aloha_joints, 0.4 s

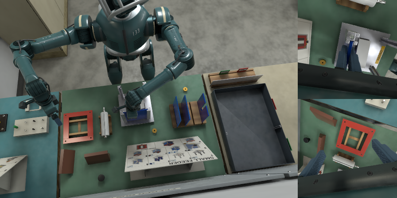R joints 123 61 -102 91 -85 97 -92, 496 -378 277, 23 -8 -97, -84 -51 -16, 110. L joints 109 11 -105 77 -65 73 -27, 500 -29 161, 1 -19 -98, -100 -2 0, 6. Torso joints 405. Base. Camera 827 38 1209, -35 4 -93, 13 99 0
[1.894, 0.187, -1.837, 1.343, -1.130, 1.282, -0.474, 0.05, 2.146, 1.072, -1.778, 1.596, -1.478, 1.696, -1.602, 1.00, 0.405, 0.000, 0.000, 0.000]

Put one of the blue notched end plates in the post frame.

[1.894, 0.183, -1.835, 1.336, -1.126, 1.288, -0.479, 0.00, 2.147, 1.073, -1.777, 1.597, -1.477, 1.696, -1.602, 1.00, 0.405, 0.000, 0.000, 0.000]
